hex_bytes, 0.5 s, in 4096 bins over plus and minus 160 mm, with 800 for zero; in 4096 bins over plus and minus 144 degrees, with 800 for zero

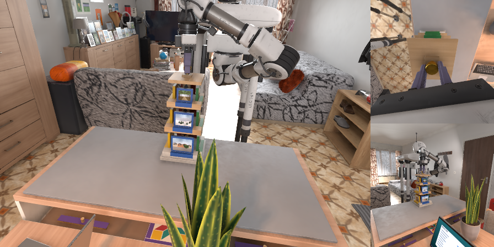R 12 196 821, 0 100 1, 7 1 -100, 28. Base. Camera 568, 1 46 89, 100 -3 0

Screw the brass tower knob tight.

7FF7FF8007FD8057FF817800800800
